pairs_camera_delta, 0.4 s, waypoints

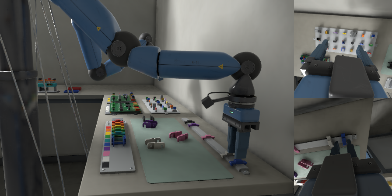R 241 142 597, -2 98 17, 15 17 -97, 26. L 73 -129 1308, 36 87 33, 7 33 -94, 94. Base. Camera 278, 2 -98 -17

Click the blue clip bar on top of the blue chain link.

R: position x=+5 y=+17 z=+1 rotation rx=+0.0 ry=-0.3 rz=+0.0 | L: position x=+0 y=+0 z=+0 | base forward=+0 left=+0 turn_left=+0.0
